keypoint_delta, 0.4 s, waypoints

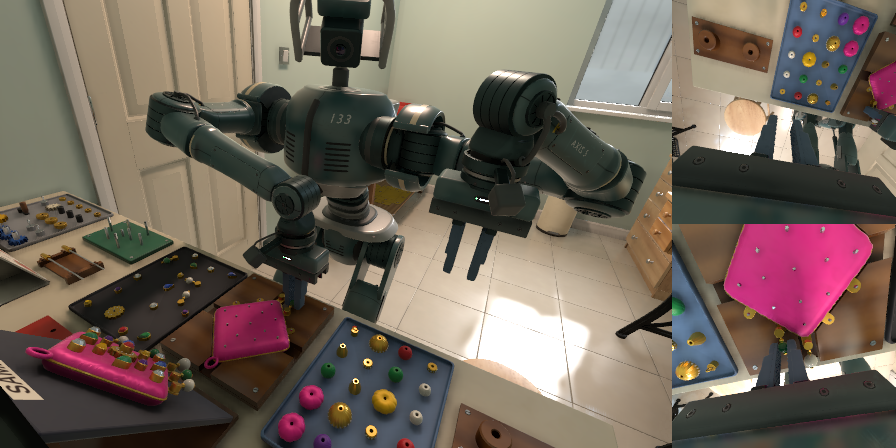R -48 414 476, 0 100 0, -87 0 49, 11. L 187 240 363, -1 100 1, -89 -1 46, 20. Base. Camera 451, 3 46 89, 100 -7 0

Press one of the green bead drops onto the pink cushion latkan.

R500503500513500493487500507 L500500500 B500500500
